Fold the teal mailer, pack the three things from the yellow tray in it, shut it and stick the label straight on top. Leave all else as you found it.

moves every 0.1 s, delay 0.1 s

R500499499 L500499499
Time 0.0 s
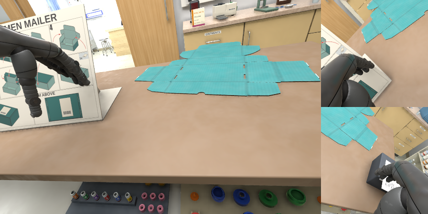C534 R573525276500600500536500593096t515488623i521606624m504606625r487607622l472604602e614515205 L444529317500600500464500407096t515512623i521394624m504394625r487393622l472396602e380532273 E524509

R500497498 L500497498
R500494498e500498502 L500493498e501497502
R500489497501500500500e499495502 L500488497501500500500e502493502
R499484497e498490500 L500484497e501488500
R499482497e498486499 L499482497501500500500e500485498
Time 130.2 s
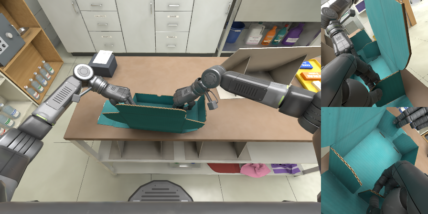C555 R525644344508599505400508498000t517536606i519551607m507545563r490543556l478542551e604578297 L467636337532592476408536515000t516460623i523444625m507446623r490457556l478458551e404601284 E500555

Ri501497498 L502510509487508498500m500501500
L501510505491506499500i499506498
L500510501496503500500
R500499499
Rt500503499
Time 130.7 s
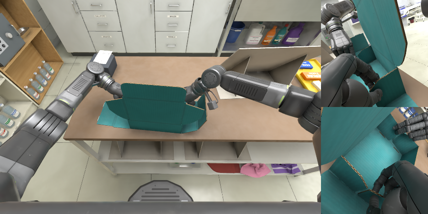C555 R525644344508600505400508498000t517536606i520552607m507545563r490543556l478542551e603578297 L467640340531584455411542518000t515460623i523443626m507446624r490457556l478458551e417597296 E500555

L499502499
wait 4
R499500499
hold
hold
hold
Rt501508496i501492495m500500501r500499501l501499501 L499503498497501501500t500490497i498511496m499504498r500500501l501501501
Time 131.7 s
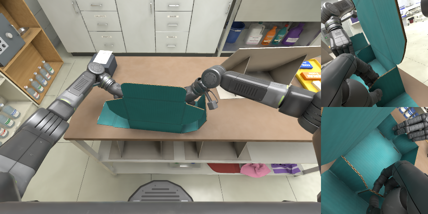C555 R525644344508600505400508498000t518536606i520552607m507545563r490543556l478542551e603578297 L467641340531584455411542518000t515460623i523443626m507446624r490457556l478458551e418597296 E500555

L499503498494502502500t501479491i497516493m499509495
Rt500503499i500497499r500500501l500500501 L500504498493503502500t502474487i496520490m499511493l500500501
R500499500t500499500i500501500m500500499r500501499l500501499 L500505498493503502500
Rt500498500i500502500 L499505497t501474487i495521490m498511494r500499499
R501499500t500498500i500503500l500500499 Lm498510495
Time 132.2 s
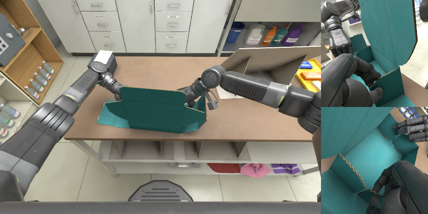C555 R525644344508600505400508498000t518536606i519552607m507545564r490543557l478542551e603578298 L467640341528581449411542519000t519458622i529444625m507448622r490457557l479458551e423595301 E500555

Rt500497500i500503500 L498506497t499475488
R500499500t500497500i500503500 Lm502511494
Rt500499500
Ri500505500m500500502r500498502l501499502
R500499500t500498500i499506500m500500505r500499504l501497503
